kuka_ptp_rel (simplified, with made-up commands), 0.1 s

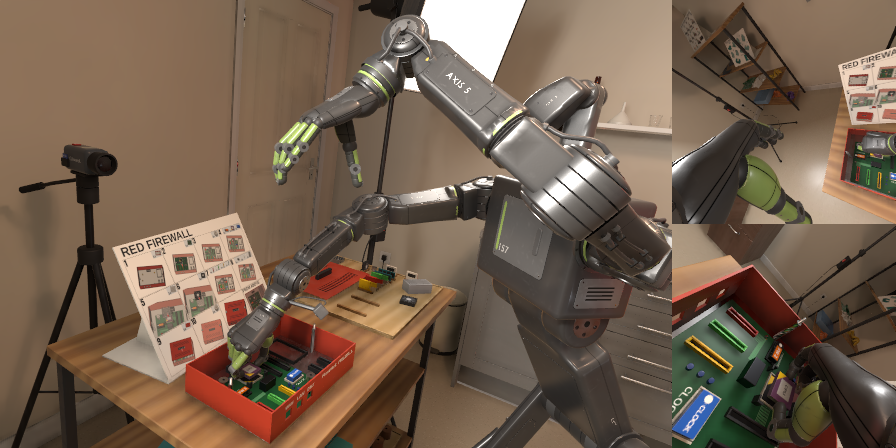R joints 78 14 -107 53 83 -29 0, 656 -52 26, 12 -11 -99, 71 71 1, 19, tips 17 23 107, 17 70 107, 6 44 67, -10 42 60, -21 40 55. L joints 111 23 -69 73 71 -99 45, 578 121 478, 0 0 -100, -100 0 0, 96, tips 15 12 123, 21 -106 124, 4 -106 125, -13 -107 122, -28 -104 102. Torso joints 444. Base. Camera 708 723 568, -25 -93 -25, -97 23 11

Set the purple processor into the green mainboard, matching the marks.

R: PTP_REL {A1 -0.15, A2 0.02, A3 -0.02, A4 -0.03, A5 -0.10, A6 0.13, A7 0.02}
R: GRIP(16.1)
